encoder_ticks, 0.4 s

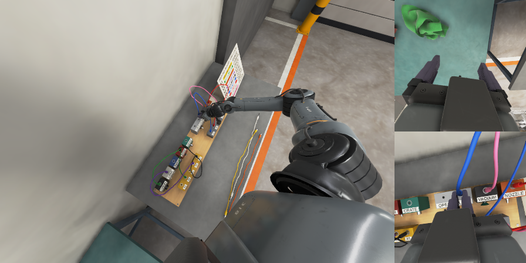R joints 22 60 -59 87 -19 -18 69, 502 -373 148, 54 16 -83, 28 -96 0, 12. L joints -2 3 67 102 13 -104 -79, 166 627 222, 0 0 -100, 0 -100 0, 94. Torso joints 729. Base. Head -45 68. Camera 200 -40 976, 26 -26 -93, -71 -71 0
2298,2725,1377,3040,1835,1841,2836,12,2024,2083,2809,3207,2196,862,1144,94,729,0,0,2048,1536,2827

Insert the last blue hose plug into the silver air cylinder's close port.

2296,2722,1376,3034,1838,1843,2835,0,2024,2083,2809,3207,2196,862,1144,94,729,0,0,2048,1536,2827
